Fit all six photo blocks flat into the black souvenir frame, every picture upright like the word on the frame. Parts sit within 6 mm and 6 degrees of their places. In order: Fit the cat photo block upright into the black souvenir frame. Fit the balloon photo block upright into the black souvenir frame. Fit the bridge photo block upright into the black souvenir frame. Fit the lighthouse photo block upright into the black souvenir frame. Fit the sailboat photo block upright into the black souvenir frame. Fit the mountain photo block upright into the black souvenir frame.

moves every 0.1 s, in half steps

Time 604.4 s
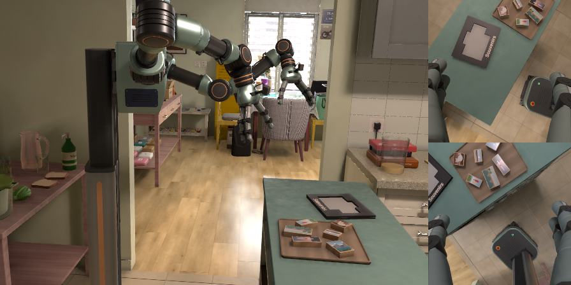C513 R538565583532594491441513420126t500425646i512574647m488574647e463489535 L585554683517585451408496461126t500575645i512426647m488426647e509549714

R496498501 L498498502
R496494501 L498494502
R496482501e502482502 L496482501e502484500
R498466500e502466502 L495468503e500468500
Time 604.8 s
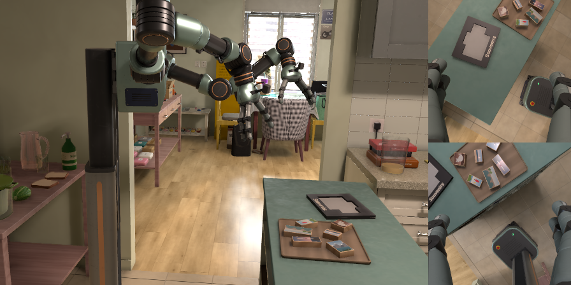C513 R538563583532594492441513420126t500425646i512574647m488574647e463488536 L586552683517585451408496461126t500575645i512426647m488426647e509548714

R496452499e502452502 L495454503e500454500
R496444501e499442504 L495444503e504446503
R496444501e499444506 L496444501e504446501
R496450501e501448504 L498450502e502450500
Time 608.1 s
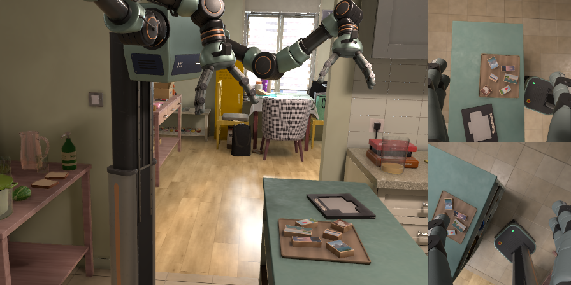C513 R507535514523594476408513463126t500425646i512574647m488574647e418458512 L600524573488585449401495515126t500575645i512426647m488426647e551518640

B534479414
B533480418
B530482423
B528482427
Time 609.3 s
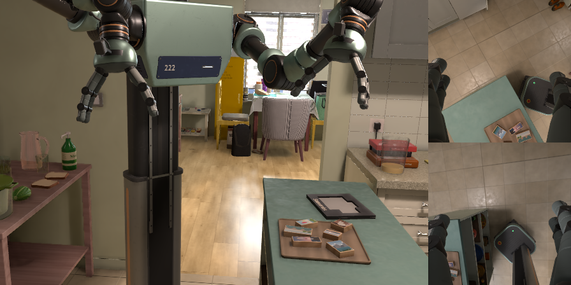C513 R452535473509594468401513511126t500425646i512574647m488574647e373458514 L562524481466586461420496560126t500575645i512426647m488426647e551518564

hold
R499496506
hold
hold
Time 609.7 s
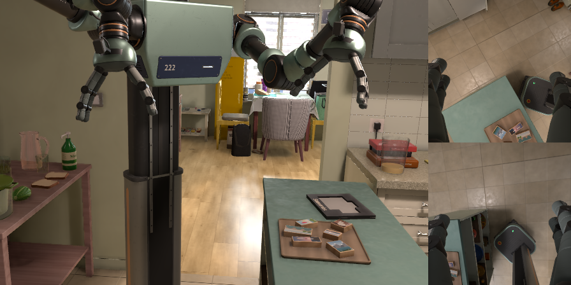C513 R452534474509594468401513511126t500425646i512574647m488574647e373458515 L562524482466585461420496560126t500575645i512426647m488426647e551518564

hold
hold
hold
hold
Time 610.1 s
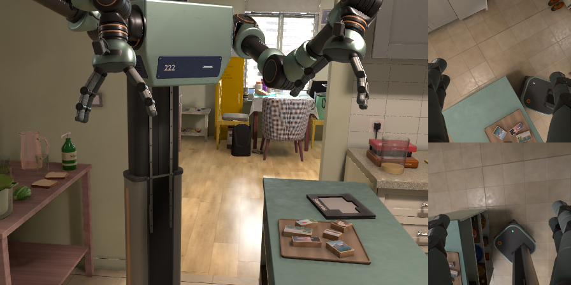C513 R452535473509594468401513511126t500425646i512574647m488574647e373458514 L561524481466585461420496560126t500575645i512426647m488426647e551518564

hold
L517514519497500493500t500498500i500502500m500502500
L533534532494498487500t500490500i500510500m500510500
L550554548491498480500t500488500i500512500m500512500
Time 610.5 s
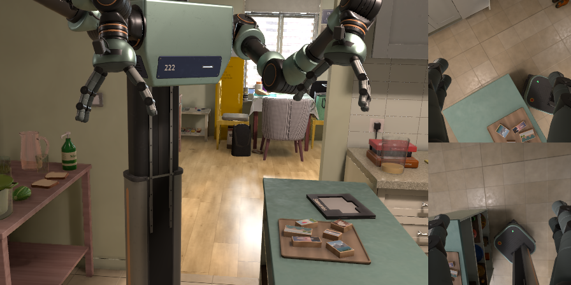C513 R452535474509594468401513511126t500425646i512574647m488574647e373458514 L564527484470586459420500560125t500572646i512430647m488430647e551523565

L563564558488498475500t500489500i500511500m500511500
L567570565489498474500t500492500i500511500m500511500
L567572565489496474500t500494500i500511500m500511500
L566570563489496474500t500495500i500511500m500511500
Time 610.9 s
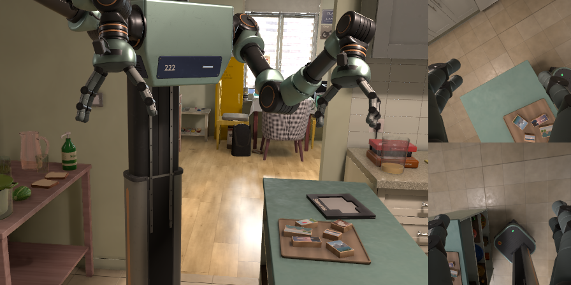C513 R452535474509594468401513511126t500425646i512574647m488574647e373458514 L578541496486586452421519558097t500559646i512445647m488445647e551539576

L566570563489496474500t500494500i500504500m500504500
L566572563489498472500t500493500i500504500m500504500
L566572561491498472500t500492500i500503500m500503500
L568574563491496472500t500497500i500506500m500506500
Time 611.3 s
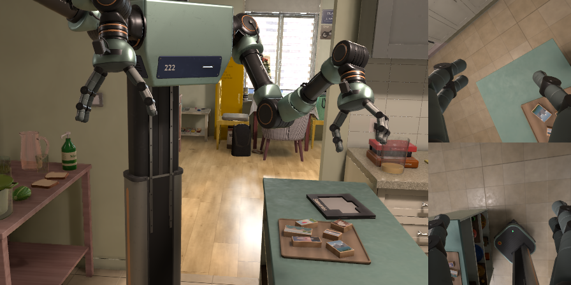C513 R452535474509594468401513511126t500425646i512574647m488574647e373458514 L592556508504584445425539554083t500551646i512451647m488451647e552553593

L566570561489496474500t500501500i500502500m500502500
L566572563489496474500t500500499
L566570561489496474500t500489499i500508499m500508499
L566572561489496474500t500497500i500499500m500499500
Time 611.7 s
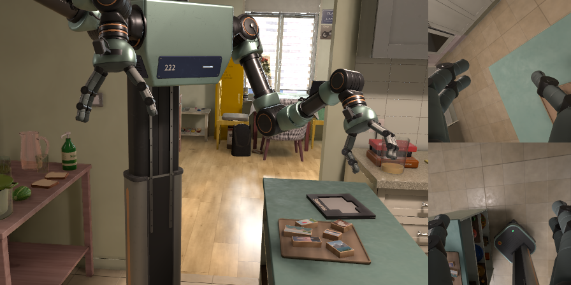C513 R452535474509594468401513511126t500425646i512574647m488574647e373458514 L606571520520577439433556548076t500548645i512455647m488455647e553562614

L568574563489496472500i500498500m500498500
L566574563489496472500
L564572562491496474500
L551572568499498482500
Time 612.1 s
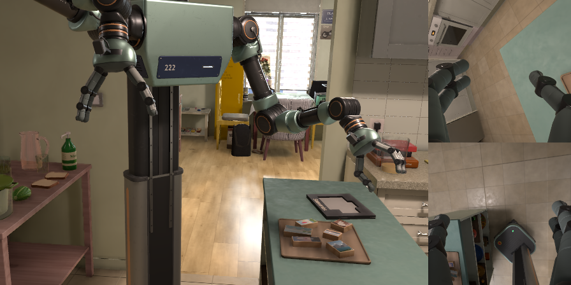C513 R452535474509594468401513511126t500425646i512574647m488574647e373458514 L619586532535567435443571543077t500548646i512453647m488453647e555564634

L535572577508498491500
L509568583520500504500
L494566588530502514500
L486560589533502518500
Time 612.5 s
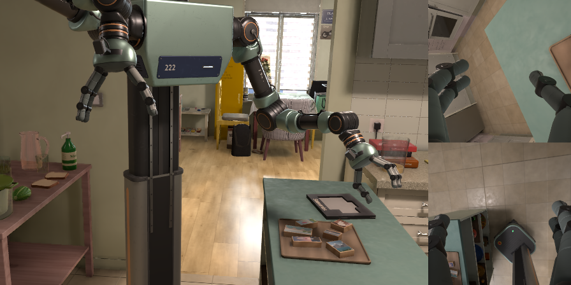C513 R452535474509594468401513511126t500425646i512574647m488574647e373458514 L623600548535575443443565551077t500548646i512453647m488453647e557562647

L483564591535502519500
L483564591535502519500
L483564591535502521500
L486564589533502520500
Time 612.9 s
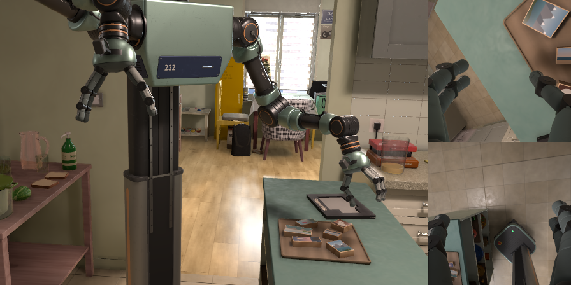C513 R452535474509594468401513511126t500425646i512574647m488574647e373458514 L619614567523590463437543565078t500548646i512453647m488453647e559559653

L485566591535502521500
L484564589535502521500
L484564589535502521500
L487562583531504518500
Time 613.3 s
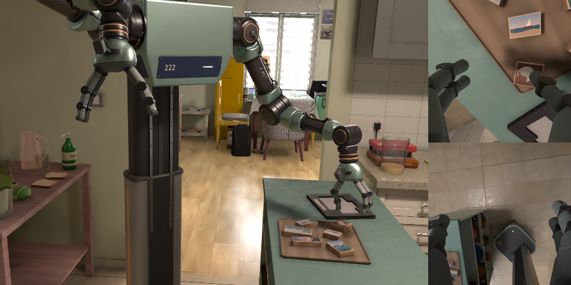C513 R452535474509594468401513511126t500425646i512574647m488574647e373458514 L616628586509599486434516573078t500548646i512453647m488453647e560559654

L489556571526502515500
L491544549518502511500
L493530527511500506500
hold
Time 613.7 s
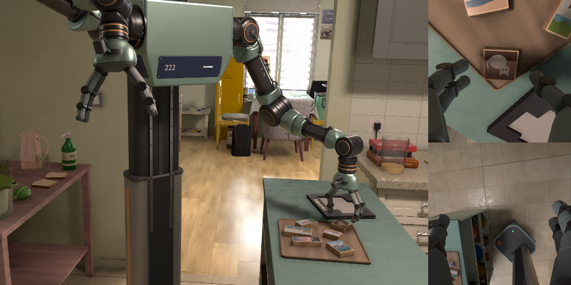C513 R452535474508594468401513511126t500425646i512574647m488574647e373458514 L614638597500600499434500575078t500548646i512453647m488453647e560559652

L498502502
hold
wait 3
L500498502
L502496502
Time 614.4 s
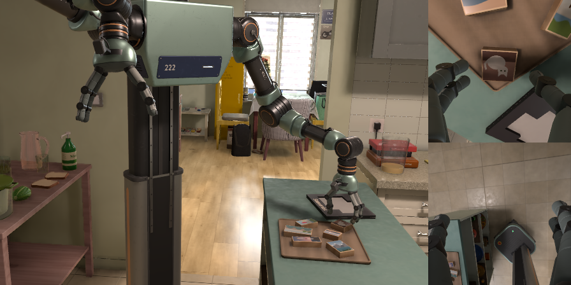C513 R452535474508594468401513511126t500425646i512574647m488574647e373458514 L614638597500600500434500575078t500548646i512453647m488453647e560560652

hold
hold
hold
L498510502t500495500i500505500m500505500
L496522499500502500500
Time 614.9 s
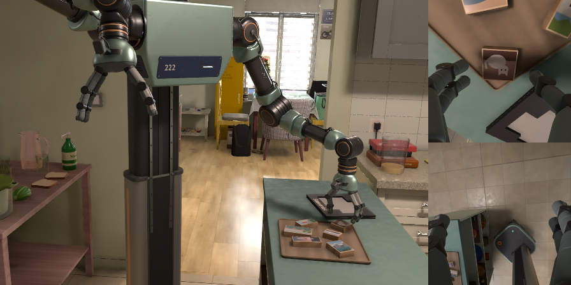C513 R452535474508594468401513511126t500425646i512574647m488574647e373458514 L614639597500600500434500575076t500547646i512454647m488454647e560560652

L498530500i500505500m500505500
L500528500t500496500i500505500m500505500
L500522502t500496500i500505500m500505500
L498514502t500496500i500505500m500505500
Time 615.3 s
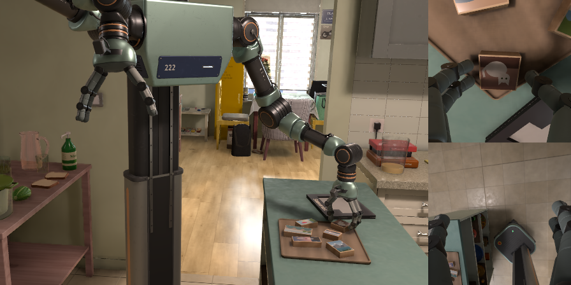C513 R452535474508594468401513511126t500425646i512574647m488574647e373458514 L614645596500600500435500576064t500541646i512460647m488460647e559561648

L498506502t500495500i500505500m500505500
Lt500495500i500505500m500505500
Lt500495500i500505500m500505500
Lt500495500i500505500m500505500
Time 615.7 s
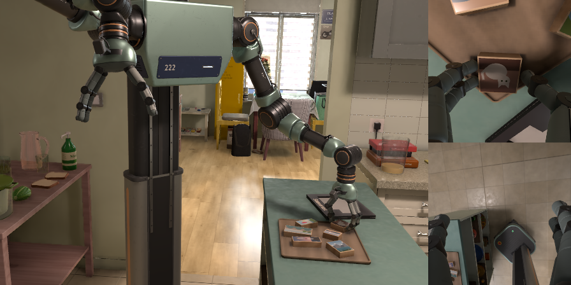C513 R452535474508594468401513511126t500425646i512574647m488574647e373458514 L614645596500600500435500576053t500536646i512466647m488466647e559561648

Lt500495500i500505500m500505500
Lt500499500i500505500m500505500
Lt500495498i500503499m500503499
Lt500491498i500505499m500505499
Lt500486497i500507498m500507498
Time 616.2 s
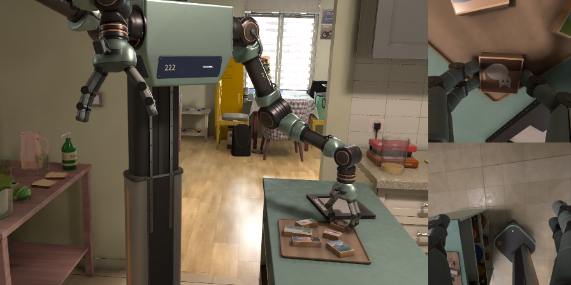C513 R452535474508594468401513511126t500425646i512574647m488574647e373458514 L614645596500600500435500576048t500533645i512468647m488468647e559561648

Lt500488497i500508498m500508498
Lt500488497i500509498m500509498
hold
L500496502
L500486502
L499474504
